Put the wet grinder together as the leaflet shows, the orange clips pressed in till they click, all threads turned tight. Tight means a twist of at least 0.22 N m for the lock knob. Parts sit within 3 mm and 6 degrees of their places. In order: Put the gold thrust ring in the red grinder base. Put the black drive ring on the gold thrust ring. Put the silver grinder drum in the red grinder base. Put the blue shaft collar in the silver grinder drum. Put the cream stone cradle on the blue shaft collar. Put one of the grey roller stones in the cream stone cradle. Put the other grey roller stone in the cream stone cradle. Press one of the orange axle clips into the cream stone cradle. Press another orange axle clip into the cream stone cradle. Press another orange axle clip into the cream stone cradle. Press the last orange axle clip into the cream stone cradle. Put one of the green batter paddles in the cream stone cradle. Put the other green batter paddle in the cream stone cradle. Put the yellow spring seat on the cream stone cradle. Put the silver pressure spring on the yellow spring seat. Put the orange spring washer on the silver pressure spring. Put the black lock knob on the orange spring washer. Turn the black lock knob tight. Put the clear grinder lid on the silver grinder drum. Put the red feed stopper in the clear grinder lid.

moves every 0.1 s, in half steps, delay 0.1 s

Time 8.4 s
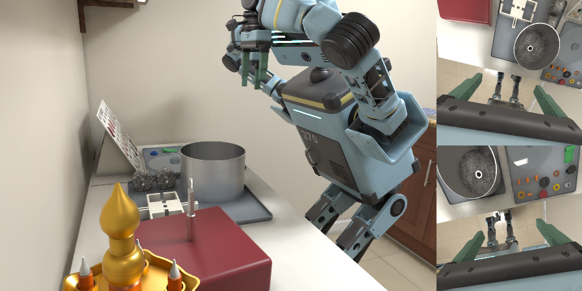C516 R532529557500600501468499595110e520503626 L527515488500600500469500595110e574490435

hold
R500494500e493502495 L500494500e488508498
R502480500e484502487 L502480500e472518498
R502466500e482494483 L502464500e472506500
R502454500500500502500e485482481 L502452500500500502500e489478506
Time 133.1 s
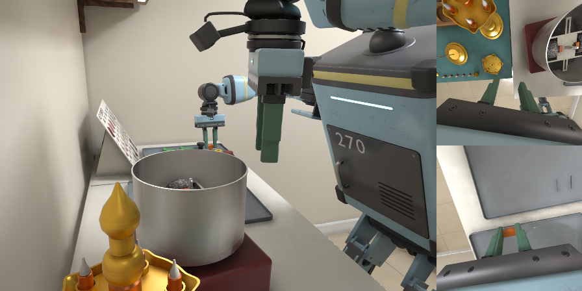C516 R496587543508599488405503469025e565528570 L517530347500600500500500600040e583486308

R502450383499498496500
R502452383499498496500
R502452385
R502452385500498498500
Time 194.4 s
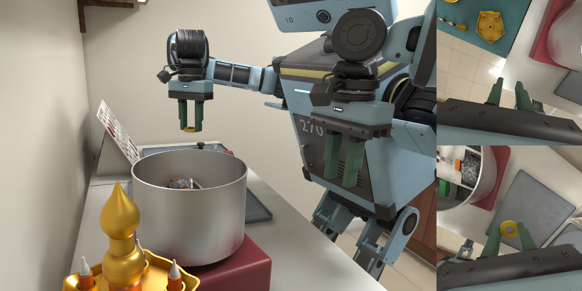C516 R483546447501600500410501544036e480508522 L550547365500600500454500589027e621499336

R507482380500464502500
R509494380498464502500
R511506380498464502500
R514522385498464502500
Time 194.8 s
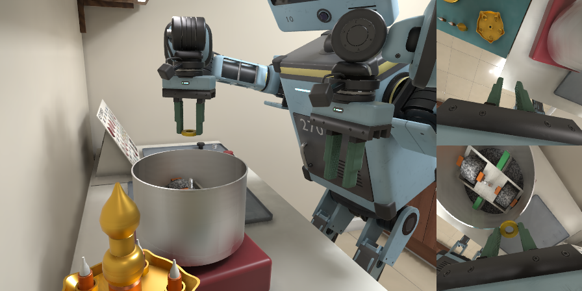C516 R485544420501600500402501518036e487506495 L550547365500600499454500589027e621499336

R515534393498466502500e554508399
R510536410498472502500
R509530431498478502500
R505522454498484502500
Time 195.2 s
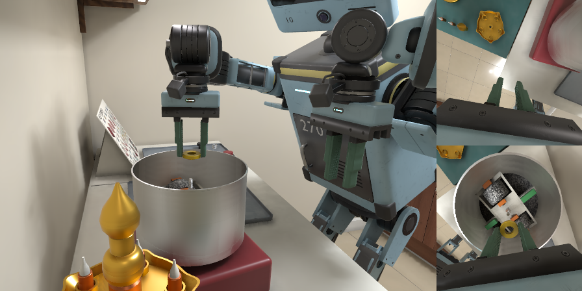C516 R488550402501600500400501498036e496508479 L550547365500600500454500589027e621499336

R502516474500490502500
R500508488500496500500
hold
hold
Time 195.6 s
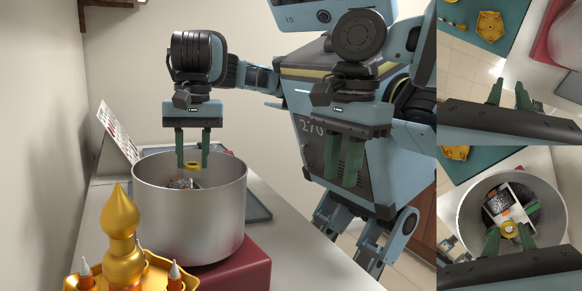C516 R488553397500600500400500491036e502509472 L550547365500600500454500589027e621499336

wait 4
L500500498
hold
hold
hold
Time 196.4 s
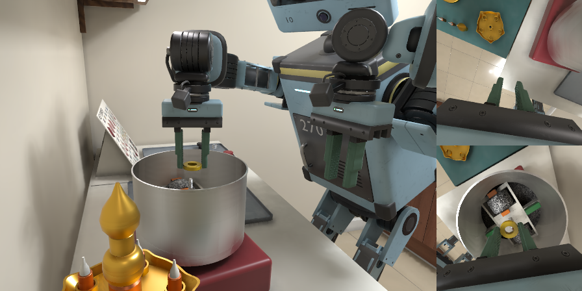C516 R488553397500600500400500491036e502510472 L550547365500600500454500589027e621499336

R497508504
R497516508
R496522510500500498500
R496526510502500498500
R499532508502500498500
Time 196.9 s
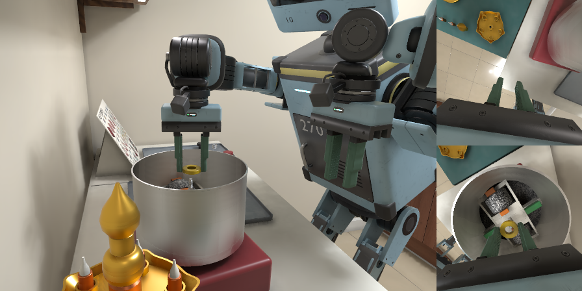C516 R488556398501600500400501491036e500511473 L550547365500600500454500589027e621499336

R499538506
R497542504
R500546502
R500540500
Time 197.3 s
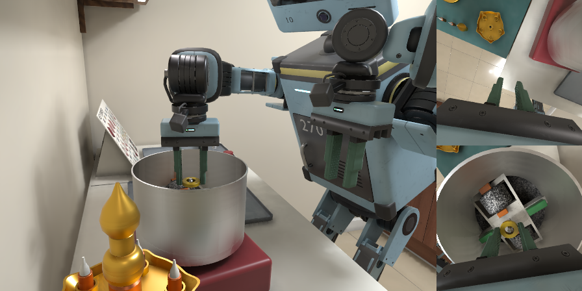C516 R487565399501600501400501491036e498518475 L550547365500600500454500589027e621499336

R500534500e498512502
R500524500
R500516500
hold
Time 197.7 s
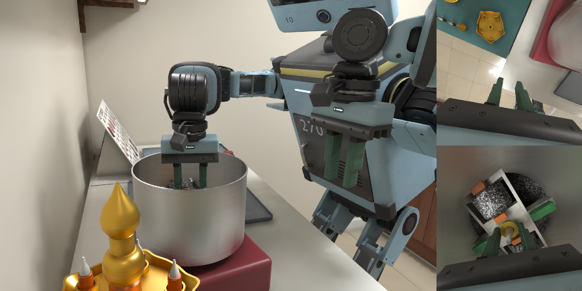C516 R487572399501600501400501491036e498520475 L550547365500600500454500589027e621499336

hold
R500502500500500500511
hold
hold
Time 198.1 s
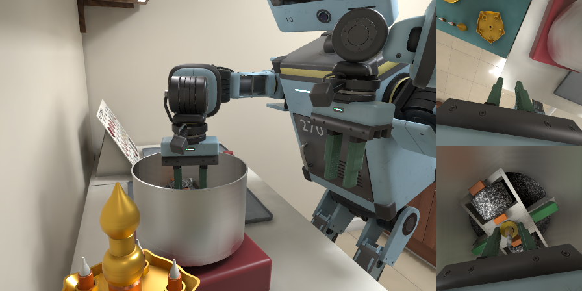C516 R487572399501600501400502491047e498520475 L550547365500600500454500589027e621499336

hold
R500498500
R500488500
R500474500
R500454500
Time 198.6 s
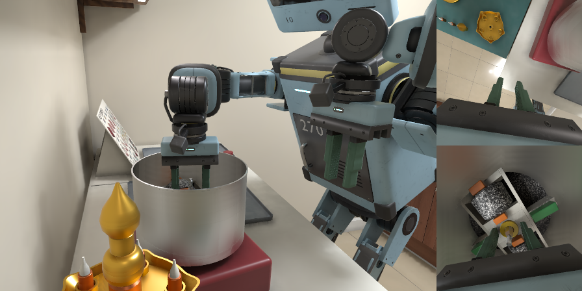C516 R487572399501600501400501491047e498520475 L550547365500600500454500589027e621499336

R502436500
R499424508500502500500
R497424522500506500492
R491440557500516500500e463462555
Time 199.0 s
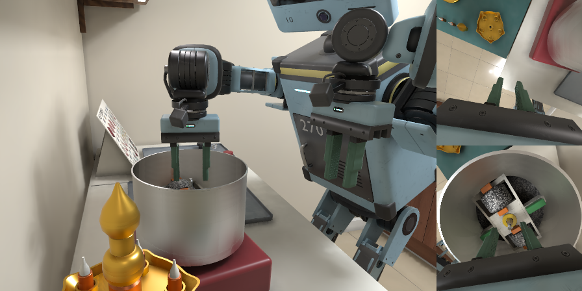C516 R487558400501600500400501492047e498513475 L550547365500600500454500589027e621499336

R486458591500526500500
R481472610500530498500
R481480619500532498500
R483486621502534498500
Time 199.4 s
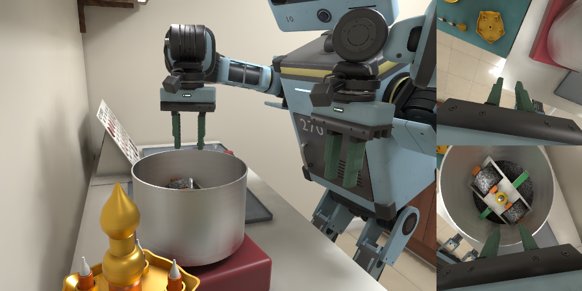C516 R484547421501600500401501512039e485508499 L550547365500600500454500589027e621499336

R485494621502534498500e465500618
R485508621502534498500e475502622
R487520621502534498500
R489526620500532498500
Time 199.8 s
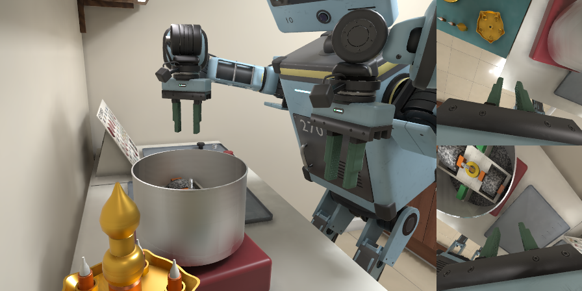C516 R481546444500600500406500534039e480508519 L550547365500600500454500589027e621500336

R491534620500532498500
R493534618500532498500
R497534619502532498500
R497532619502532498500e532516616
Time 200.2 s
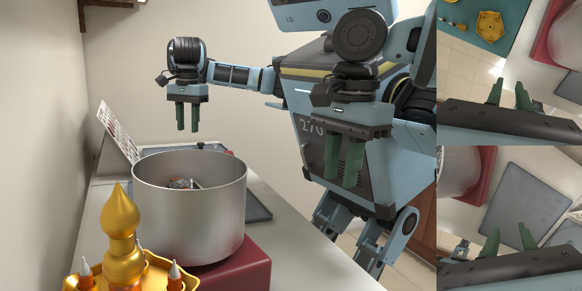C516 R479553473501600499419501558039e482515552 L550547365500600500454500589027e621499336

R497532619500532498500e544516618
R497532619500532498500e555518616
R498532617502530500500e562518607
R498530617502530500500e573514603
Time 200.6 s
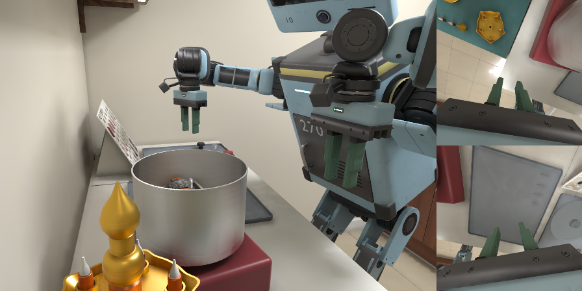C516 R479559496501600499433501574039e490518571 L550547365500600500454500589027e621500336

R500530617500532500500
R502532616500532500500
R506532616502530498500
R506530616500530500500
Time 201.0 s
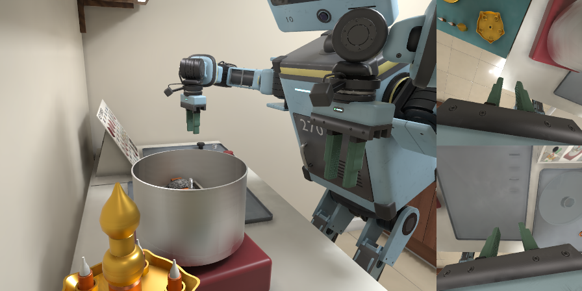C516 R479566522501600499453501588039e508521593 L550547365500600500454500589027e621499336

R508530617500532500500
R508530617502532500500e601502550
R508530617502530500500e597502538
R510532617500532500500e595500529
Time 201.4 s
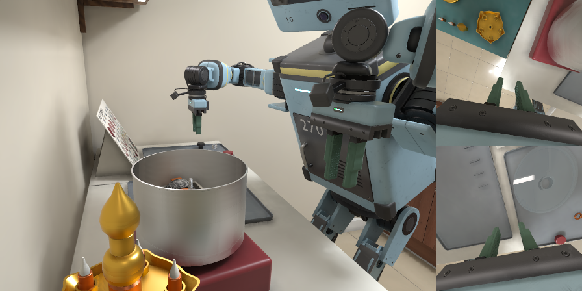C516 R482574551501600500478500597039e537521609 L550547365500600500454500589027e621500336

R512532615500532500500e590498522
R514530616500532500500e583496515
R516532616502532500500e575496510
R516532616502532500500e566498506
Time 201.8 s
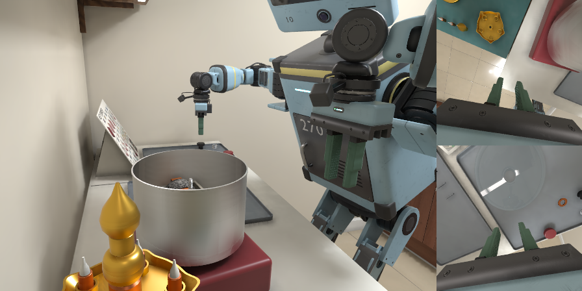C516 R485580574501600499499501600039e551521612 L550547365500600500454500589027e621499336

R516532616502532500500e554498502
R518534616502532500500e544500501
R520534615500532500500e536504500
R522534615500532502500e529504498
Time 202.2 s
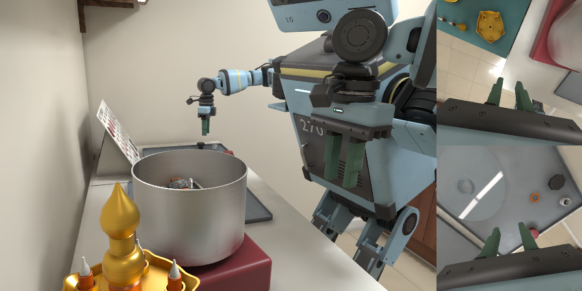C516 R489587600501600500523500597039e564521612 L550547365500600500454500589027e621499336

R525538613502532500500e518508499
R523536609502532500500e508510499
R522534605502532500500e500512500
R518530590502526500500
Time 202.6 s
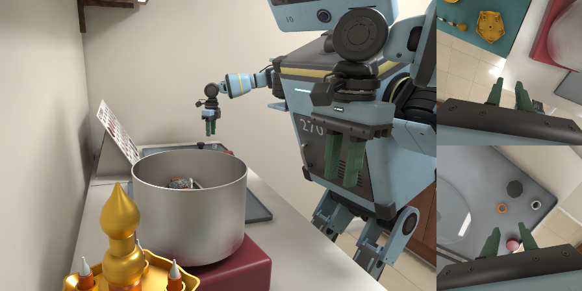C516 R495595625500600499547500588039e568522612 L550547365500600500454500589027e621499336

R513524569502520500500
R509516546502514500500
R506508527502508500500
R504504513500504500500
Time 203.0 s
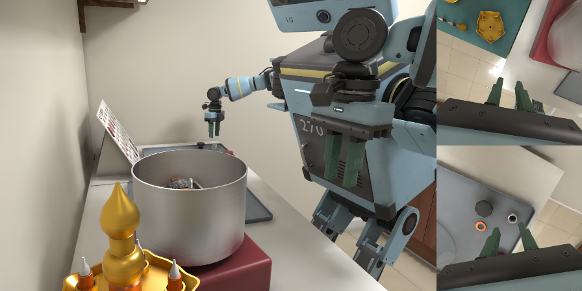C516 R499601640500600500560500580039e567524612 L550547365500600500454500589027e621500336

hold
hold
hold
hold
R500508500
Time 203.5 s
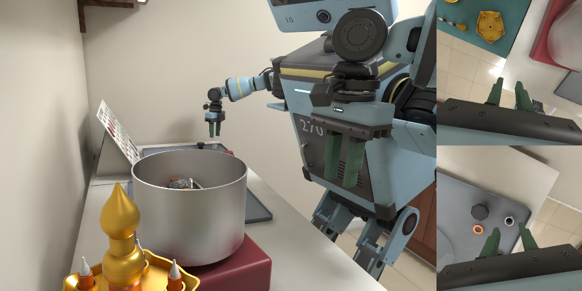C516 R499601642500600500562500579039e566525612 L550547365500600500454500589027e621500336

R500518498
R500532498
R500544498
R500544498
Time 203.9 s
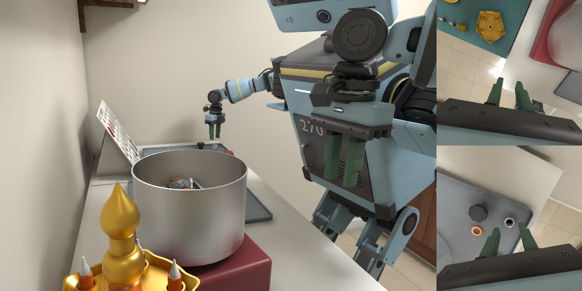C516 R499607642500600500562500579039e565526612 L550547365500600500454500589027e621500336

R500538498
R502528500e496516499
R500518500
R500510500
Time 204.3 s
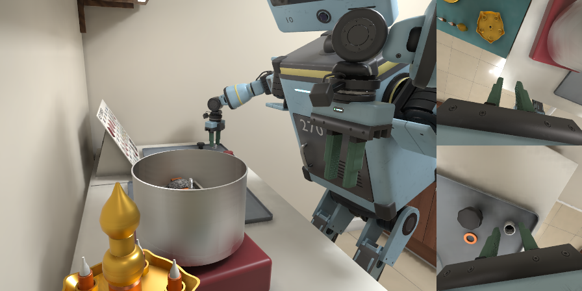C516 R500614642500600500562500579039e563529612 L550547365500600500454500589027e621499336

R500504500
hold
R500500500502500500494
hold
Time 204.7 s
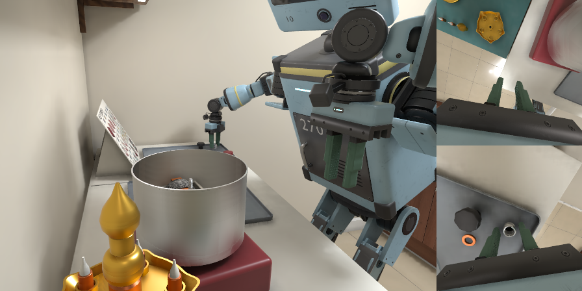C516 R500615641500600500562500579039e563529612 L550547365500600500454500589027e621499336

hold
R500500500498500500494
hold
R500500500500500500494
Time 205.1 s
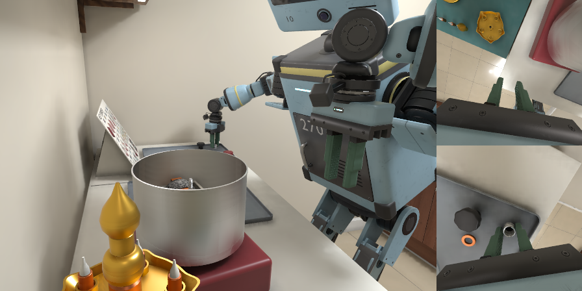C516 R500615642500600500562500579027e563529612 L550547365500600500454500589027e621499336

hold
R500500500500500500494
hold
R500500500500500500494
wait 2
R500490500
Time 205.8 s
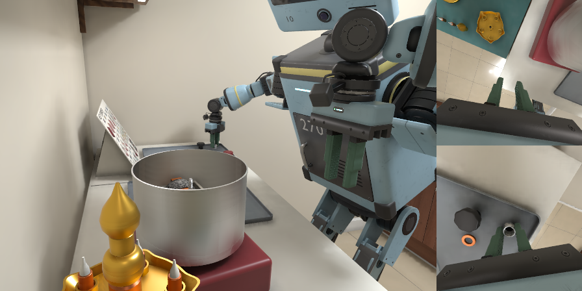C516 R500615642500600500562500579025e563529612 L550547365500600500454500589027e621499336

R501476496
R497460483500498500500
R491450464500494500500
R485450431500490500500
